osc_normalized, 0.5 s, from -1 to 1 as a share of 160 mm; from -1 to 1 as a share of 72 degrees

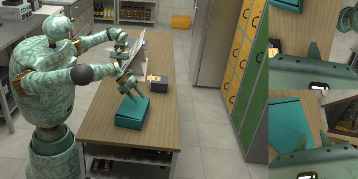R 580 14 130, 71 -3 -70, 70 -4 71, 44. L 390 242 162, 1 -18 -98, -100 -1 -1, 0. Base. Camera 808 -1067 858, -20 83 -52, 97 25 4

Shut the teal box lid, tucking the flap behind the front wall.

[-0.201, 0.015, -0.063, -0.005, 0.004, 0.010, 0.20, 0.000, 0.000, 0.000, 0.000, 0.000, 0.000, 1.00, 0.000, 0.000, 0.000]
